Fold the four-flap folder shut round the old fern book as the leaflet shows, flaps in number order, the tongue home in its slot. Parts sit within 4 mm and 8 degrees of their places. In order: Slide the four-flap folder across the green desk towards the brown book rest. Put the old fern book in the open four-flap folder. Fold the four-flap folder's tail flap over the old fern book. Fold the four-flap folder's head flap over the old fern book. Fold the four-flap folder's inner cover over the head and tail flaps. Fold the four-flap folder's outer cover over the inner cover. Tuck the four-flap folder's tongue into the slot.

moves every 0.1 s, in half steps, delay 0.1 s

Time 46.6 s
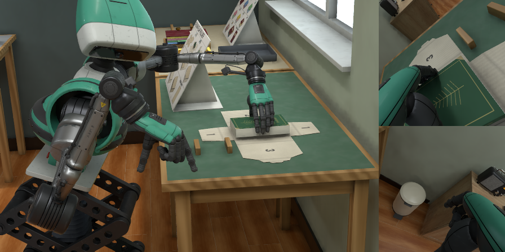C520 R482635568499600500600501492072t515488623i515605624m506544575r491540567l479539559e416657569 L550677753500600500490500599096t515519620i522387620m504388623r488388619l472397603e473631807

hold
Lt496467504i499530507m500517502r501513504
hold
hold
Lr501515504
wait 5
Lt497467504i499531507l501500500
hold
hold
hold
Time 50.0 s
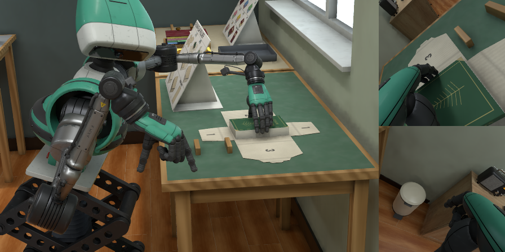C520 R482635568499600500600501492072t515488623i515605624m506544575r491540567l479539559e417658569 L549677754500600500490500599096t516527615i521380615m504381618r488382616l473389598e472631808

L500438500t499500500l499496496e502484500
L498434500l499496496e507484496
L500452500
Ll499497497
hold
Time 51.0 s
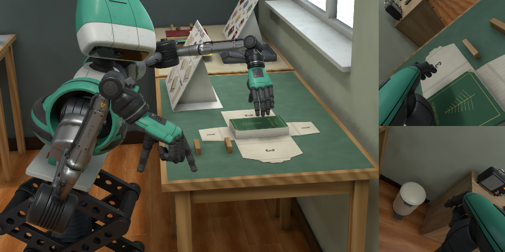C520 R482635568499600500600501492072t515488623i515605624m506544575r491540567l479539559e416657569 L549664754500600500490500599096t515529613i521378613m504377614r488376611l472383592e473627807

Lt501490507i495512508m501563489r500557500l501527513
Lt500486508i495514508m502570465r501575476l505565504
Lt502488506i496511506m502549458r503562453l507574473
Lt500492503r502529459l506549455
Lr501506478l502515466
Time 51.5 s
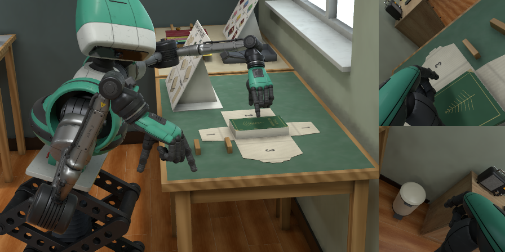C520 R482635568499600500600501492072t515488623i515605624m506544575r491540567l479539559e416657569 L549664754500600500490500599080t516516622i516391622m505452587r489453591l476446597e473627807

Lm500501496r501501492l500500485
Lt499500500r500500495l500499496
Lr500500498
Lr500500499l501500499
hold
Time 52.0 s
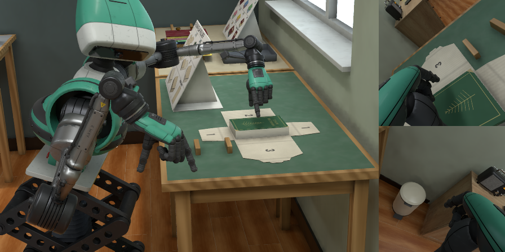C520 R482635568499600500600501492072t515488623i515605624m506544575r491540567l479539559e416657569 L549664754500600500490500599072t515513623i515396624m506456574r490460567l479461560e473627807

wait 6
R502502502502500500500
R509508502506500499500
R515514505508500500500e509512504
R520518508512502499500e513518505
R527522512514502499500e518522508
R535526517518502498500e521526512
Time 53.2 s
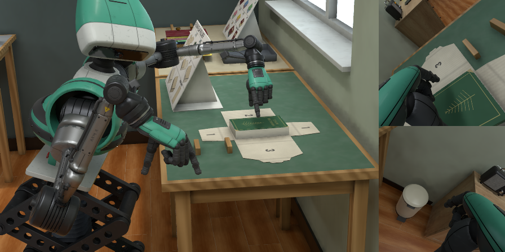C520 R485638569499600506600501492072t515488623i515605624m506544575r491540567l479539559e418659570 L549664754501600500490500599072t515513623i515396624m506456574r490460566l479461560e473627807

R542530521520500497500e526530515
R547534528524500497500e531534518
R556534536526498496500e537536520
R564534547526498496500e544534523
R571532560526496498500e551534525
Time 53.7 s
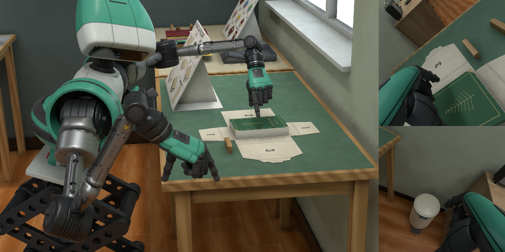C520 R496646577501597525600501492072t515488623i515605624m506544575r491540567l479539559e425667574 L549664754500600500490500599072t515513623i515396624m506456574r490460566l479461560e473627807

R576528573528494498500e558534530
R582522588528492498500e565530534
R585516604528490498500e573528539
R587508620526486498500e577522542
R582498635524482499500e582516545
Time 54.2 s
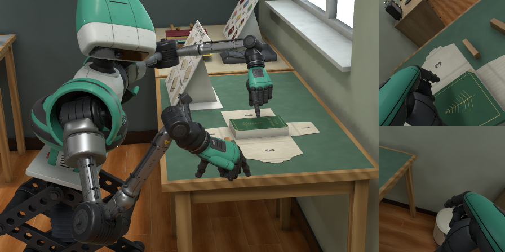C520 R516652598499588547600501499072t515488623i515605624m506544574r491540567l479539559e441675581 L549664754501600500490500599072t515513623i515396624m506456574r490460566l479461560e473627807

R578486650520480499500e585506550
R569478667518480498500e588500554
R555470678514478497500
R541464688510476498500
R524458694505476497500e586470560
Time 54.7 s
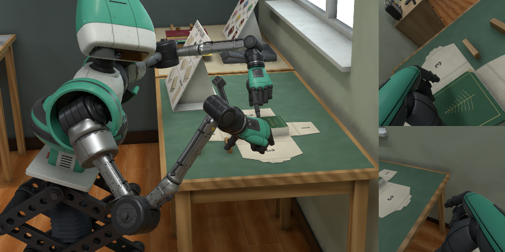C520 R535648638489579560598500518072t515488623i515605624m506544574r491540567l479539559e463675594 L549664754500600500490500599072t515513623i515396624m506456574r490460566l479461560e473628807

R506458698501476494500e579462560
R487462696496474493500e574456561
R472468691494474491500e570450564
R458478682490478490500e561444562
R447490670485480489500e555440559
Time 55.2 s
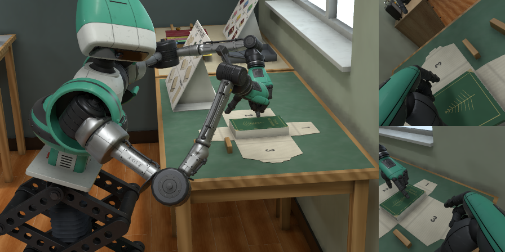C520 R534638693478582553590496542072t515488623i515605624m506544574r491540567l479539559e487661613 L549664754500600500490500599072t515513623i515396624m506456574r490460566l479461560e473627807

R437500656483480488500e546436559
R434514640480482486500e540436557
R434524624480484484500e531436554
R436536607479488482500e524438552
R442542589479490482500e519440547
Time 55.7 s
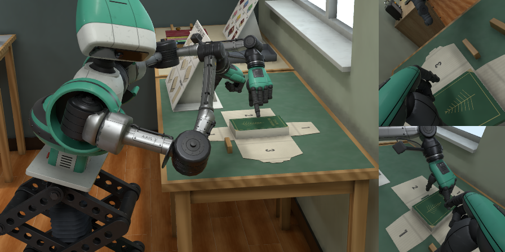C520 R519640726480591536582495556072t515488623i515605624m506544574r491540567l479539559e496648625 L549664754500600500490500599072t515513623i515396624m506456574r490460566l479461560e473627807

R449548571479490482500e514444544
R458550557479492482500e509448541
R467550544482494484500e506452536
R475548533482496486500e503456532
R481544523484496485500e501462524
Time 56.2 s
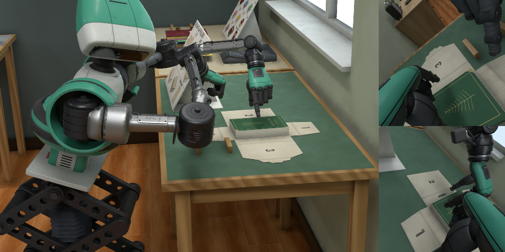C520 R508653743493598517577494564072t515488623i515605624m506544574r491540567l479539559e499633637 L549664754500600500490500599072t515513623i515396624m506456574r490460566l479461560e473627807

R487538515487496487500e499468523
R490532510490498490500e498476519
R495524507492500492500e499480515
R497516505494500493500e498486511
R498510502e499494504
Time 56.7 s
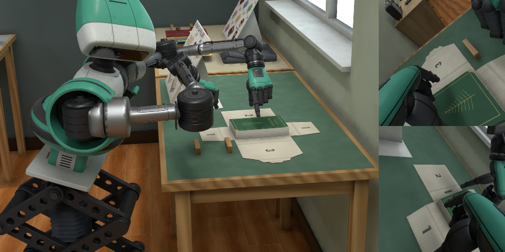C520 R505663747504600506575493566072t515488623i515605624m506544574r491540567l479539559e499625642 L549664754500600500490500599072t515513623i515396624m506456574r490460566l479461560e473627807

hold
hold
hold
hold
hold
R499504504t500504501i500491502e500494502 L521500503500486502500t500491501i500504501
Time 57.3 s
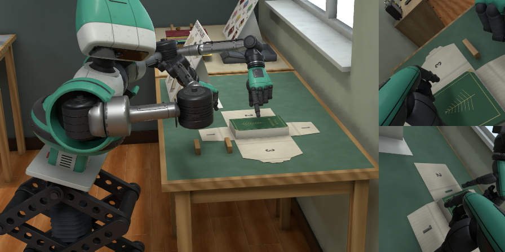C520 R505664747505600505574493566072t515488623i515605624m506544574r491540567l479539559e499625643 L549664754500600500490500599072t515513623i515396624m506456574r490460566l479461560e473627807

R498512509t500509502i500485502e499490506 L543504509502470502500t500485501i500509501
R498516511500498500500t500511501i500484497e500494508 L554506510502462502500t500485500i500512501
R498516511t500512500i500488493 L552504511502462502500t500488494i500509500
R498516509t500510496i500490485 L551504509504462501500t500488487i500510492
R500516508t500510491i501491486 L551502509504462501500t500489484i500510486
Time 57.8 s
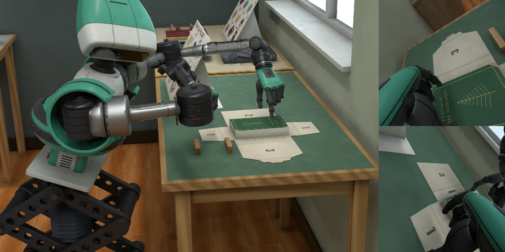C520 R504667749505600505574493567048t515501624i515585620m506544574r491540567l479539559e499624645 L560665756498600501464498593046t515494621i515409626m506456574r490460566l479461560e477627805

R499516506t500512483i500497492 L552504511504462501500t500495491i501511483
R499516504t501510488i500501500 L554504510504462501500t500496494i500502492e521490483
R498514502t500507501i501493497m500500498r500500498l500500499 L554504510504462501500t500500499i500501498e522488481
R500514500t499498502i500498498m501500500r499500500l500500501 L554504510502462502500t500494498i500503501m500500499r500500499l500500499
R498514500t499500499i500498500m501500500l500500501 L552504511502462502500t500499499i500502497m501500500
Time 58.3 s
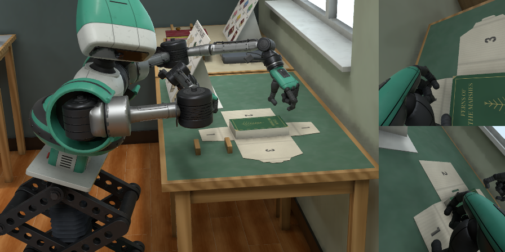C520 R504671751505600505574493567029t516516613i516576609m506544574r491540566l479539559e499626646 L574666759495600503435494576032t516485608i515420611m506456574r490460566l479461560e482626801

R500516500t500500493i500503500m500500501l500500501 L552506511504462501500t500497500i500503499m500500499
R500514500 L554504510504462499500t501493498i501507497m500500497r500500497l500500498
R500514500 L551504509504462501500t500502500i500499499m500500501r500500501l500500501
R498514498 L552502511504462501500t500503500r500500501l500500501
R498514498 L554504510504464501500m500500502
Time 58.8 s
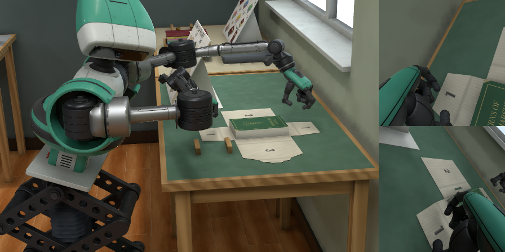C520 R504676751505600505574493567030t516516607i516578608m506544574r490540566l479539560e499628646 L588668762491600503412491547027t516482607i516424608m506457574r490460566l479461559e491624792

R500514500 L552514511504464501500
R500514500 L547528510504466501500
R500514500 L532550507502476500500e520510471
R500512500 L517562502502488500500
R500508500 L504546501
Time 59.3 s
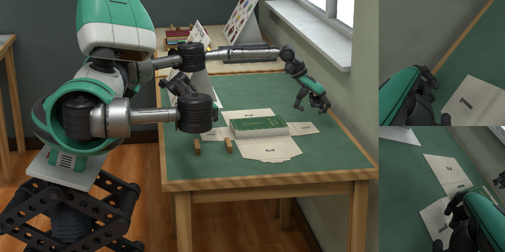C520 R504679751505600505574493567030t516516607i516578608m506544574r490540566l479539560e499629646 L598675764489599502404489525030t516484607i516422608m506456574r490460566l479461560e497625783

L500518500
hold
hold
hold
R499510496 L498512498
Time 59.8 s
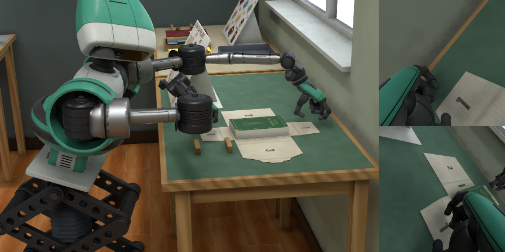C520 R504680751505600505574493567030t516516607i516578608m506544574r490540566l479539560e499630646 L598679764489599503404489524030t516484607i516422608m506456574r490460566l479461560e497627782

R496520493e499520494 L495522497500500498500
R496524491498500500500e499530494 L495526495
R498522492e499530494 L495522497
R499516496e499528496 L496518499
R500512498e498524498 L500512500
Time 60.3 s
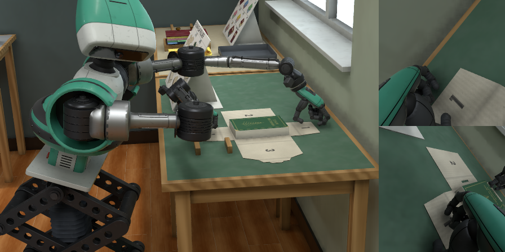C520 R504685749505600504574494567030t516516607i516578608m506544574r490540566l479539560e498635645 L597685764490599503403490524030t516484607i516422608m506456574r490460566l479461560e496629784

Re498516498
hold
hold
R509502510t500499500 L492504500
R514502517 L485504497
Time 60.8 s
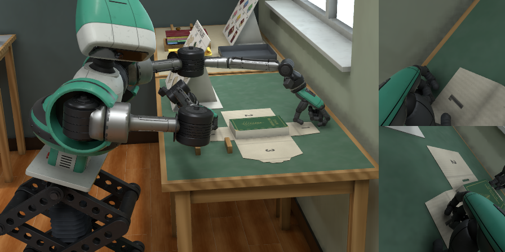C520 R504685749505600504574494567030t516516607i516578608m506544574r490540566l479539560e498638645 L597685764491600503403491524029t516484607i516423607m506456574r490460566l479461560e496630784

R516502515 L485504499
R512502508 L488504501
R509502502 L490504500
R506502501 L492504500i500500502
R506502501 L494504499
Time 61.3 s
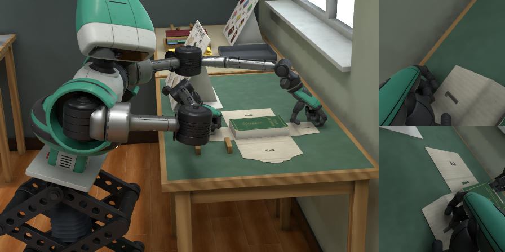C520 R507685752505600504574494567031t516515607i516578608m506544574r490540566l479539560e498638647 L595685763491600502403491524030t516484607i516421607m506456574r490460566l479461560e494629787

R506500501 L496502501
R504500501502500498500t499502499 Li500502501
R504498501 L498502500501500504500i500503500
R504496499 L498498500i500504500
R504492499502500498500 L498496500501500504500
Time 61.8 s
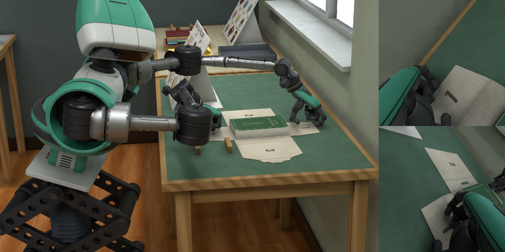C520 R507685752505600505574493567031t517515607i516578608m506544574r490540566l479539560e498638647 L594684763490600503403490524031t516484607i515420609m506456574r490460566l479461560e494629788

R504488501503500497500t498503499 L498492500501500506500i501505499
R504484501503500495500 L498488498501500506500
L496490499i501506498
R504494499t497503499 L496496499500502502500i501507498
hold
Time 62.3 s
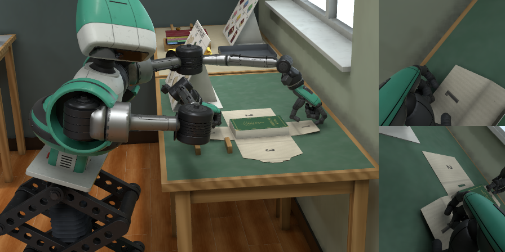C520 R507683752508600506574490567030t517516607i516578608m506544574r490540566l479539560e498637646 L594683763488599503404487523031t516484607i515419609m506456574r490460566l479461560e495628786

Rt496503498 Li501508497
R504496499502500500500 L498498498500500502500i502509497
R504488499503500497500 L498490498501500506500
R506478499505500493500 L496480499502500508500i502509497
R510470498508500490500 L491470498503502512500i502509498
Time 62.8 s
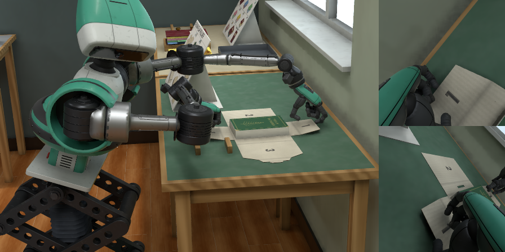C520 R507681752509599508573488567029t516516607i516578608m506544574r490540566l479539560e498637646 L594681763485599504404485523031t516484607i516420607m506456574r490460566l479461560e496628785

R512464497510500490500 L489466498503502514500i501510498
R516462498510500490500t497501499e503482487 L487464497506502515500
R518462500508500490500 L483466498506500515500
R521464501506500492500 L479466497i501507499
R525464500 L475466498
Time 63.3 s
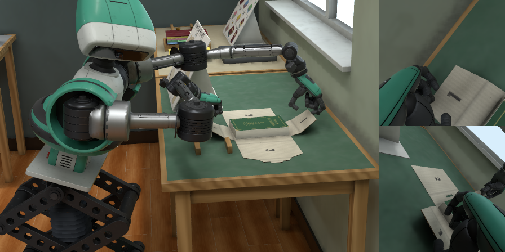C520 R510672752517597515572477566029t515517606i516578608m506544574r490540566l479539560e499634643 L591672763475597506406474523028t516484607i516425606m506456574r490460566l479461560e499623780

R533460501 L469464497500502502500e480478531
R540460503t498500499e502462500 L463462498i500501500
R548460503e502450500 L456462496i500499501
R552464504e500460502 L450466495498500502500i500498501
R556472504t499499500e500478500 L445472494i500498501
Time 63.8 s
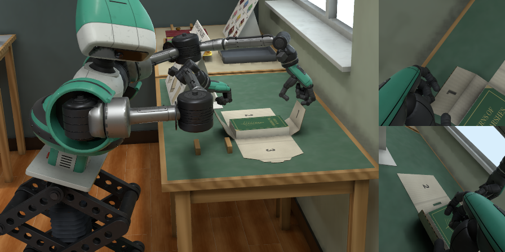C520 R519663753518597516572476565029t514517606i516578608m506544574r490540566l479539560e499627643 L582663762474596507406473523027t516484607i517427607m506456574r490460566l479461560e493619788

R554480504t500499500e499478504 L445480494i499498501
R552488504e497472505 L447490494i499498500
R546496504t501499500e497480507 L454498496i499498500
R529500502 L471502498i500498500
Rt501499500 Li500499500
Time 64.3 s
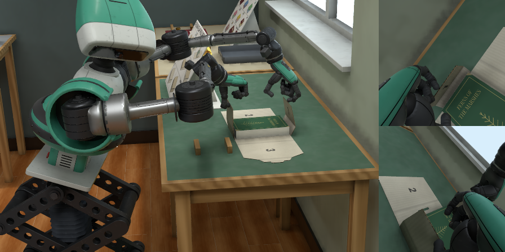C520 R532660754517597515572477566030t515516607i516578608m506544574r490540566l479539560e499621644 L570659761474596507406473523029t516484607i516423608m506456574r490460566l479461560e484617798

L500500498
hold
R498498500
hold
hold
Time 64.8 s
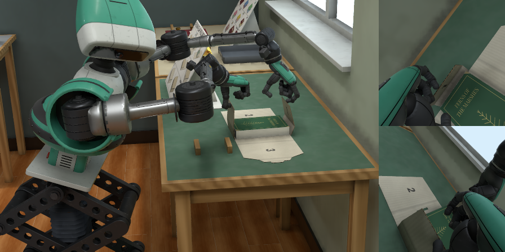C520 R532660754518597516572476565030t516516607i516578608m506544574r490540566l479539560e499621644 L569660761474596507407473523030t516484607i516422608m506456574r490460566l479461560e484618799

R498498500
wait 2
Li500501500
hold
R504492501504504501500t500494507i499506507 L495492503500502500500t499505506i499496507
R515478503510512506500t500487514i499511515 L488480511500506500500t499509512i499488516
R520476497515516511500t498487516i499507514 L485478516498508500500t500511515i500489517
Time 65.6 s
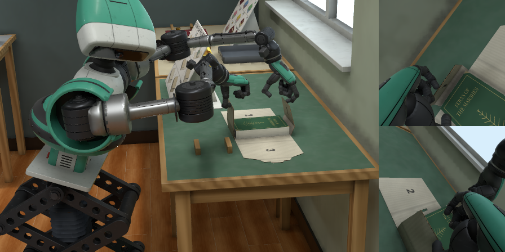C520 R533659755517597517573476564035t516512611i516581612m506544574r490540566l479539560e499621644 L569659761474596507407473524034t515486610i515419612m506456574r490460566l479461560e484618799

R518490488515518513500t499494510 L487490515498508500500t501507510i502498511
R516504480517518512500t500502504i500501503e503508477 L491504512498508500500t500503505i502504505
R515508476517518511500t500505501e503504470 L492508512498510502500
R517506476518518508500t500505500e503508469 L491506512498510502500t499501501
R519508477518518508500t499502499 L484508512498510500500i500502499
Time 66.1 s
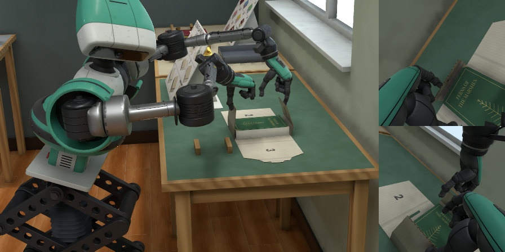C520 R537657751511595529585476547046t516505624i515589624m506544574r490540566l479539560e499622640 L566658765474596507409473532046t515495624i516411627m506456574r490460566l479461560e481618801

R524508480518518508500t499500499 L478506509498508500500
R530512479518518508500 L471508509498508500500i499501498
R536514477518518508500t498499500 L467512510498510502500
R538518477518518506500 L467516510498510502500i499500499
R534524478519518510500 L472522511496508501500i499501499
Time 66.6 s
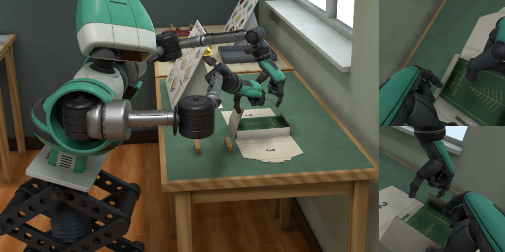C520 R544660746510590543593476529047t517504623i515589624m506544574r490540566l479539560e500628634 L560660767474596508412473540047t515496624i515411625m506456574r490460566l479461560e476620805

R532532478518518516500t497500500 L474524510496508501500
R527536484511514522500t497501500 L479528509496508499500
R521538493503508524500e498510509 L486530503
R514534499499502521500t497501500 L492530502
R506532501497500521500t497501500 L498526500500500498500
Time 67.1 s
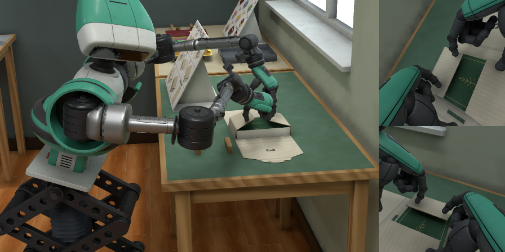C520 R551668743500586551598490516048t516504624i515589624m506544574r490540567l479539560e499635632 L555667769475597507415475546048t515496624i514411624m506456574r490460566l479461560e470623809

R502526502498500517500t497501500 L502520502i501501500
R500516502 L504514501
R498508500 Li500499500
R498506500
R500506500t498499500 Li499497500
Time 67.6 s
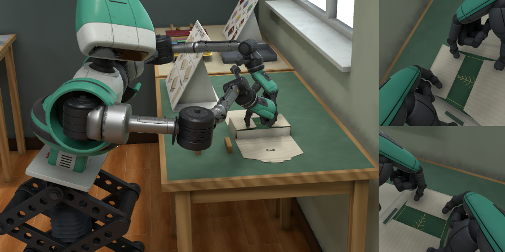C520 R551673743492587549599500516046t515506624i515589624m506544574r490540566l479539560e499636635 L555670769477597507414476546046t515496624i516414624m506456574r490460566l479461560e469624810

Rt498498500 Li499496500
hold
L500504502i499495500
Rt498498500 Li500494500
Rt498497500 L495496503500496502500
L486484509502492502500
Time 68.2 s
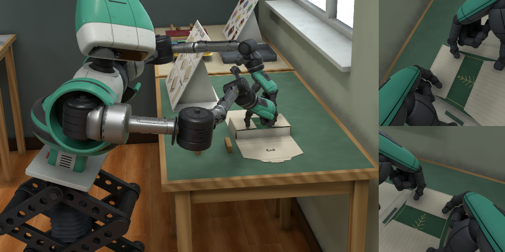C520 R551673743492587549599500516046t515505624i515589624m506544574r490540566l479539560e499637635 L555670769477597507414476546047t515496624i515413625m506456574r490460566l479461560e469624810

L469478517504484501500i499495500
Rt499497500 L449486526507476503500i499500500
Ri500501500 L439504530507472503500i500502500
L447518527507474503500i500503500
L465530516505482503500
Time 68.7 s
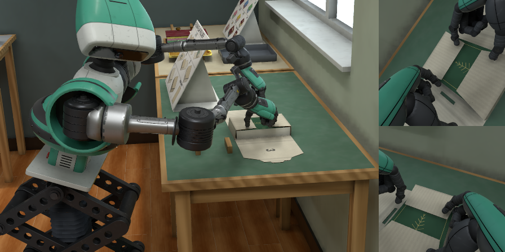C520 R551673743492587549599500516048t515504624i515589624m506544574r490540566l479539560e499637635 L544668775475597506408474528049t515496624i515409624m506456574r490460566l479461560e460624814

Rt499498499 L484540504i500501500
L496536491
Rt498499499 L502520481
R500502498 L503504479
R500502492t497500500 L504500481
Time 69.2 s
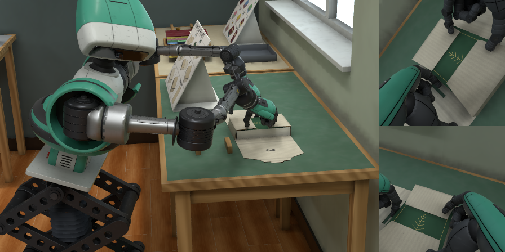C520 R551673743492587549599500516049t515503623i515590624m506544574r490540566l479539560e499637635 L541676774473596506407472523048t515496624i514411624m506456574r490460566l479461560e456626815

R500502484500502500500t497501500 L503500479500504500500i501500500
R502502473500504500500 L506500472
R502502465500506500500t498501500 L508500465500506500500i502499500
R503502458500506500500t498502500 L511500460500506500500e526492490
R504502456498506500500 L511500458500508500500e530490487
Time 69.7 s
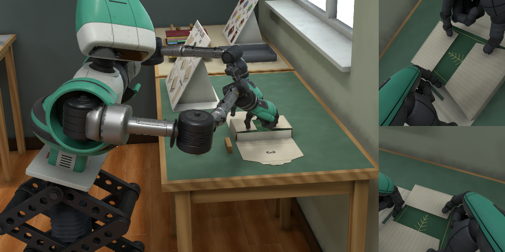C520 R552673738494586550599500513048t515504623i515590624m506544574r490540566l479539560e499637630 L543676767473596507407473525047t515496624i514411624m506456574r490460566l479461560e460626814

R504502456498506500500 L511498457500508500500
R505502458500506500500e496496464 L509500459500508500500
R503502460500506500500 L510500463500506500500
R503502469 L508500472500504500500
R503502477500502500500 L505500478500504500500
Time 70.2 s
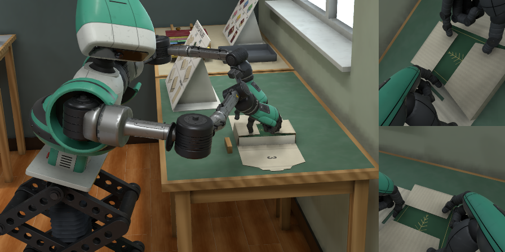C520 R553673727497587550600500507047t515505623i515590624m506544574r490540566l479539560e498637622 L545675757474596509409472530048t515496624i515411624m506456574r490460566l479461560e467624811

R501502485500502500500t498500501 L503500487i501498501
hold
Ri499499501
hold
hold
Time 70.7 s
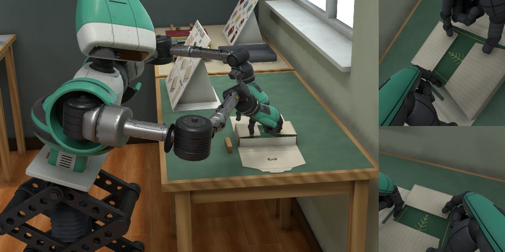C520 R553673725497587550600500506047t515505624i515590625m506544574r490540566l479539560e497637619 L546675755474596509409473531048t515496624i515410625m506456574r490460566l479461560e469624810

Rt498499500 Li501500499
Ri500499499 L499484504t500497496i500505492
Rt498498499 L497454515500500500500t501492489i501511484
Rt497498499i500500499 L500442529502490498500t501489483i501510484
L505458538501476496500t501488494i500506500m500500499r500500499l500500499
